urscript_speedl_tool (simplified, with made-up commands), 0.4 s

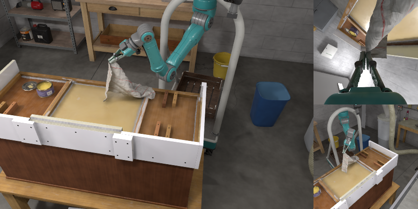R -218 771 1215, -76 64 -10, 47 45 -76, 2. Camera 2016, 2 66 75, 100 -2 0

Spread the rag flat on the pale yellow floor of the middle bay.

speedl(in_tool([-0.001, 0.001, -0.002, -0.01, 0.00, 0.01]), a=5)
rq_move(255)
